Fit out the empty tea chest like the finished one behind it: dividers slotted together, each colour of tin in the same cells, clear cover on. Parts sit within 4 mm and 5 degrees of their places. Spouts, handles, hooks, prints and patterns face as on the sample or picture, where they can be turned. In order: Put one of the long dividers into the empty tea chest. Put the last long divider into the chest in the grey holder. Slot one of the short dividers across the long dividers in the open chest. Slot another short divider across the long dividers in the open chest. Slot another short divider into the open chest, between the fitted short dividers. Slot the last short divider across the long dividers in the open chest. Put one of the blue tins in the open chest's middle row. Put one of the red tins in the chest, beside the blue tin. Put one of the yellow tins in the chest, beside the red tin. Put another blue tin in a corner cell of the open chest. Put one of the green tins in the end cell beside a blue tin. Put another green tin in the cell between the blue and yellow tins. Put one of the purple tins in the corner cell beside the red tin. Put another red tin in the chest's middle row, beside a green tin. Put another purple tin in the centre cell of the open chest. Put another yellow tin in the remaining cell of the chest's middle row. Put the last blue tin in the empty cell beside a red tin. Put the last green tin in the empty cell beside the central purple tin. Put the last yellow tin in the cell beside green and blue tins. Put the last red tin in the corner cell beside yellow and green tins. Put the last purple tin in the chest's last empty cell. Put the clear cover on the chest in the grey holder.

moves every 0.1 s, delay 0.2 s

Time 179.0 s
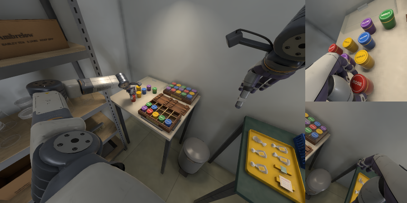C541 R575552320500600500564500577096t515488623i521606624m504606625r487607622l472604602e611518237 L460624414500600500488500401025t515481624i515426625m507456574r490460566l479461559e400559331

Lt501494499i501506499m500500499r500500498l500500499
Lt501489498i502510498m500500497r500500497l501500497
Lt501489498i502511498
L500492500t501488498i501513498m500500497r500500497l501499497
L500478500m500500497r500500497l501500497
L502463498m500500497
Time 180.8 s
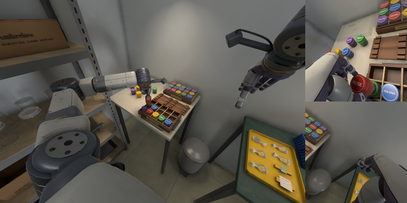C541 R575552320500600500564500577096t515488623i521606624m504606625r487607622l472604602e611518237 L497606384500600500502500400023t515480625i515429625m507455563r490457556l478459551e417564344

L546501464499495501500
L540504468499496501500
L530508477
L517509486500498500500
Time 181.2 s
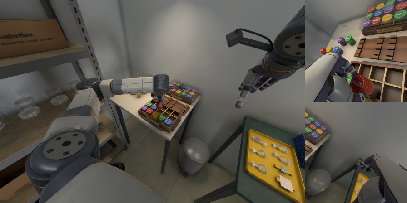C541 R575552320500600500564500577096t515488623i521606624m504606625r487607622l472604602e611518237 L515606370500600500509500400023t515480625i515429625m507455562r490457556l478458551e437569351

L507506494
hold
hold
hold
